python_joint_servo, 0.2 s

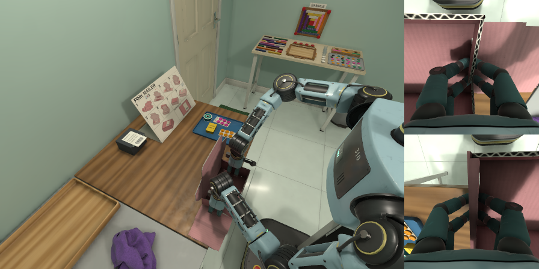R joints 80 23 -121 89 78 -62 -17, 431 -122 789, -1 -12 -99, 1 99 -12, 3, tips 18 -3 127, 19 16 127, -19 16 127, -19 -3 128. L joints 17 10 -34 88 17 -97 -57, 434 104 778, 0 0 -100, 1 100 0, 0, tips 19 4 130, 19 -8 130, -19 -4 130, -19 8 130. Torso joints 755. Base. Camera 343 461 1636, 29 -62 -72, -90 -43 0
right.servo_j([1.405, 0.396, -2.116, 1.547, 1.366, -1.086, -0.296])
right.gripper.move(0.003)
right.move_thumb(0.018, -0.003, 0.127)
right.move_index(0.019, 0.016, 0.127)
right.move_middle(-0.019, 0.016, 0.127)
right.move_ring(-0.019, -0.003, 0.128)
left.servo_j([0.301, 0.168, -0.601, 1.532, 0.304, -1.686, -0.993])
left.gripper.move(0.000)
left.move_thumb(0.019, 0.004, 0.130)
left.move_index(0.019, -0.008, 0.130)
left.move_middle(-0.019, -0.004, 0.130)
left.move_ring(-0.019, 0.008, 0.130)
torso.move(0.755)
base.move(0.000, 0.000, 0.000)

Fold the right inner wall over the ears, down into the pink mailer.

right.servo_j([1.407, 0.390, -2.118, 1.544, 1.364, -1.091, -0.291])
right.gripper.move(0.000)
right.move_thumb(0.018, -0.004, 0.127)
right.move_index(0.019, 0.017, 0.127)
right.move_middle(-0.019, 0.017, 0.127)
right.move_ring(-0.019, -0.004, 0.128)
left.servo_j([0.301, 0.166, -0.602, 1.524, 0.304, -1.680, -0.994])
left.move_thumb(0.019, -0.019, 0.115)
left.move_index(0.018, 0.028, 0.101)
left.move_middle(-0.019, 0.032, 0.101)
left.move_ring(-0.020, -0.028, 0.102)
